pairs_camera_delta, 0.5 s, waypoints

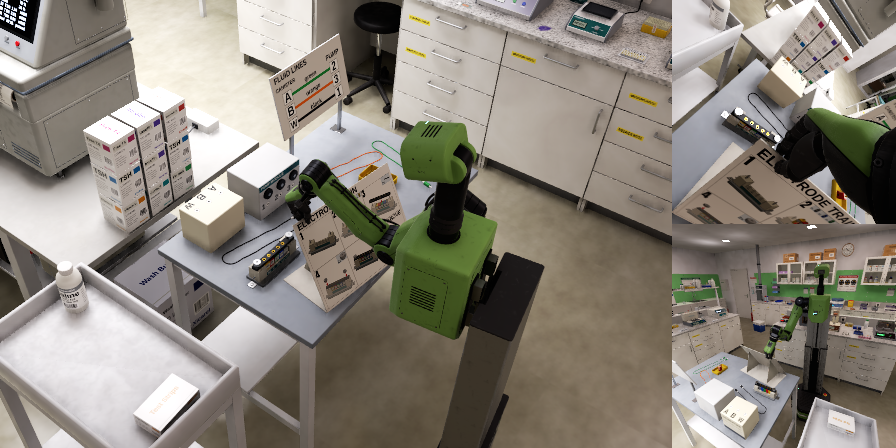R -91 -15 2131, 25 70 66, -72 -32 61, 0, tips 15 38 124, 24 50 125, 6 52 125, -10 43 56. Base. Camera 2586, 3 -73 -68

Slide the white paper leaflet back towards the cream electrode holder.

position x=-22 y=+19 z=-21 rotation rx=-2.5 ry=-2.8 rz=+0.4 thumb thumb_x=+2 thumb_y=+16 thumb_z=-6 index index_x=-3 index_y=-10 index_z=-4 middle middle_x=-1 middle_y=-8 middle_z=-4 ring ring_x=+0 ring_y=-1 ring_z=+1 | base forward=+0 left=+0 turn_left=+0.0
